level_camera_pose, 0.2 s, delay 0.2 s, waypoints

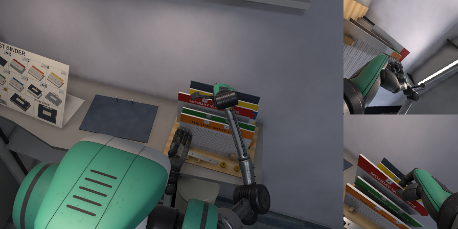R 218 924 820, 3 98 19, 13 -19 97, 0, tips 17 40 124, 20 54 125, 8 53 125, -10 43 56, -22 41 51. L 79 990 707, 17 -98 13, -19 -16 -97, 42, tips 15 -18 124, 21 -75 126, 4 -75 125, -12 -76 122, -27 -78 109. Base. Camera 2050, 4 77 63, 100 -5 0
R555731455503598519513481597000t500500500i500500500m500500500r500500500l500500500 L520747427517402513481484403042t500500500i500500500m500500500r500500500l500500500 B500500500

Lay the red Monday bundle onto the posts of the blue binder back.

R555713457503599513514487598000t500536480i500482491m497483490 L520747427516402514481483403042i500499500
